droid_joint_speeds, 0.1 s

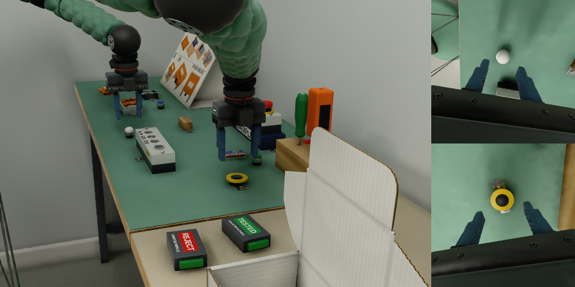R joints 61 77 -89 119 -109 70 -23, 572 -461 76, 0 0 -100, 93 -37 0, 68. L joints 73 29 -103 118 66 -79 -19, 555 -22 72, 0 0 -100, 93 -37 0, 48. Torso joints 845. Base. Camera -188 -1269 498, 61 71 -34, 76 -65 0

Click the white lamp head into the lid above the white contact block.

[-0.01, -0.01, 0.00, -0.01, -0.01, -0.01, 0.00, 0.38, 0.00, 0.00, 0.00, 0.00, 0.00, 0.00, 0.00, 0.57, 0.000, 0.000, 0.000, 0.00]
